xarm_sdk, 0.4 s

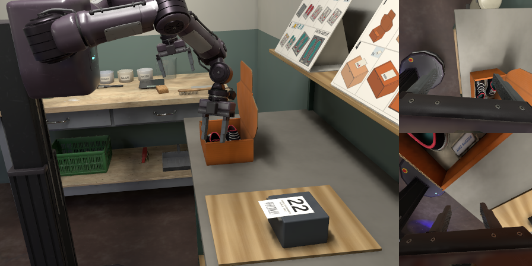R 489 -64 974, -19 -25 -95, 81 -59 -1, 57. L 406 332 1114, 19 0 -98, 97 -17 19, 110. Base. Camera 339 -1212 1449, 8 93 -37, 99 -11 -5
right.set_servo_cartesian([489.0, -63.6, 973.8, -179.6, 17.9, 54.3])
right.set_gripper_position(439)
left.set_servo_cartesian([406.1, 332.0, 1114.2, 169.2, -1.7, 80.4])
left.set_gripper_position(850)
base.move(0.0, 0.0, 0.0)

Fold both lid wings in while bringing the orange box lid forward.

right.set_servo_cartesian([489.0, -65.3, 973.6, -179.5, 18.0, 54.3])
left.set_servo_cartesian([406.1, 329.9, 1115.0, 169.1, -1.8, 80.4])
base.move(0.1, 7.1, -1.1)
